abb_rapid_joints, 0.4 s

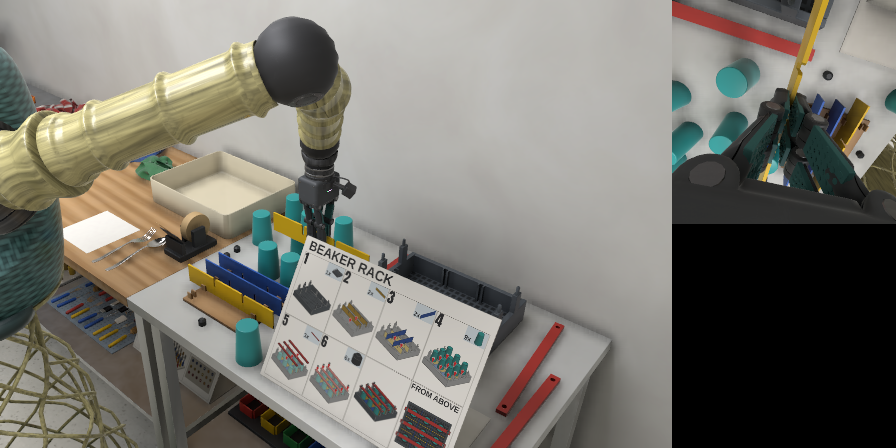R joints 125 40 36 113 -73 -54 -49, 683 -233 180, 0 0 -100, -97 -24 0, 3. Torso joints 774. Camera -37 -1252 926, 52 69 -50, 81 -59 2
MoveAbsJ [124.7,39.7,36.1,112.6,-73.4,-54.3,-49.0], vmax, fine, tool0;
g_MoveTo 3.2;
Set_torso [774.4];

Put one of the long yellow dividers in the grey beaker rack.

MoveAbsJ [122.0,40.9,37.8,100.0,-68.7,-58.5,-61.8], vmax, fine, tool0;
g_MoveTo 0.4;
